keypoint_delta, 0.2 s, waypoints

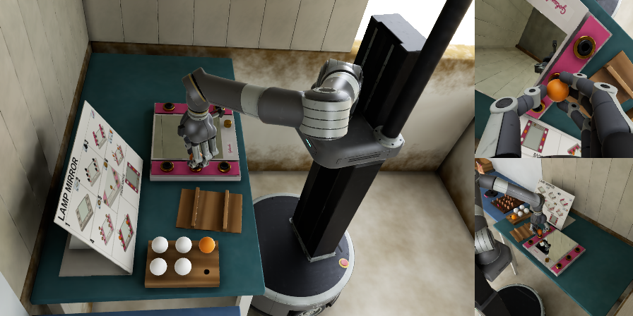R -29 993 921, -1 100 0, 61 1 -80, 38, tips 0 -24 174, 30 18 175, 0 37 179, -30 18 175. Base. Camera 1923, 8 73 68, 99 -11 0

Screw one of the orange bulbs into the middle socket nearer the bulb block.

R501503500511500487493499510t500503500i500498499m500494499r500501500 B500500500
